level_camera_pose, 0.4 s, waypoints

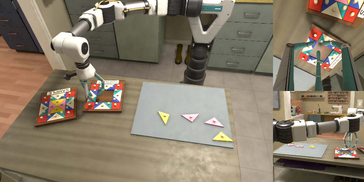R -260 700 622, 0 100 0, 6 0 100, 38, tips 0 -26 200, 22 12 199, -22 12 200. Base. Camera 758, -5 73 68, 100 7 0
R435675405500600500506500600038t500500500i500500500m500500500 B500500500

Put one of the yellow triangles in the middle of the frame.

R472673391500600501506499600037i501500500
